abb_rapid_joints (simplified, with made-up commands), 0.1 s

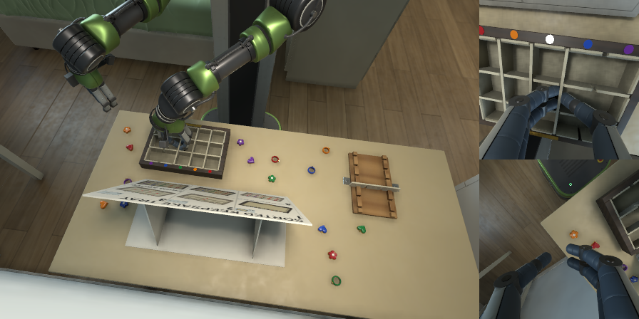R joints 20 -13 107 -40 -102 -83, 323 -381 114, -1 0 -100, 53 85 0, 22, tips 0 -20 146, 12 19 146, -12 19 146. L joints -47 13 66 26 -56 127, 389 -154 33, 0 11 -99, 2 -99 -11, 0, tips 0 9 145, 12 -6 146, -12 -7 146. Torso joints 761. Base. Camera 797 56 730, -48 -3 -88, -11 99 3
T_ROB_R: MoveAbsJ [19.6,-12.7,107.2,-39.8,-101.8,-83.4], v10, fine, tool0;
T_ROB_R: g_MoveTo 22.1;
T_ROB_R: Set_thumb [0.0,-20.1,145.7];
T_ROB_R: Set_index [11.5,19.1,146.4];
T_ROB_R: Set_middle [-11.5,19.1,146.4];
T_ROB_L: MoveAbsJ [-47.0,13.0,65.9,26.5,-55.7,127.3], v10, fine, tool0;
T_ROB_L: g_MoveTo 0.0;
T_ROB_L: Set_thumb [0.0,9.3,144.6];
T_ROB_L: Set_index [11.5,-6.0,146.3];
T_ROB_L: Set_middle [-11.5,-7.2,146.2];
Set_torso [761.3];
Set_base [0.0,0.0,0.0];

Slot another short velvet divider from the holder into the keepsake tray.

T_ROB_R: g_MoveTo 22.2;
T_ROB_R: Set_thumb [0.0,-19.6,145.7];
T_ROB_R: Set_index [11.5,19.2,146.4];
T_ROB_R: Set_middle [-11.5,19.2,146.4];
T_ROB_L: g_MoveTo 1.3;
T_ROB_L: Set_thumb [0.0,11.3,144.6];
T_ROB_L: Set_index [11.5,-8.0,146.3];
T_ROB_L: Set_middle [-11.5,-9.2,146.2];
Set_base [0.1,0.0,0.0];
